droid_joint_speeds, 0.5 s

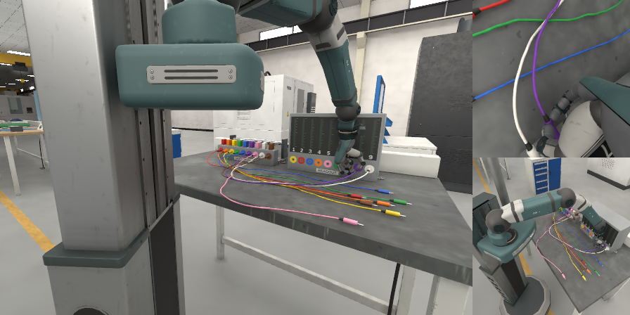R joints -45 74 65 29 -119, 548 436 43, 70 -5 -71, -67 32 -67, 2, tips 18 35 107, 19 57 108, 6 45 62. Torso joints 820. Base. Camera 129 -393 260, -5 98 -20, 100 5 0

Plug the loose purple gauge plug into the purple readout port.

[-0.01, 0.04, -0.08, 0.05, 0.00, 1.00, 0.000, 0.000, 0.000, 0.000, 0.000, 0.000, 0.000, 0.000, 0.000, 0.000, 0.000, 0.000, 0.000]
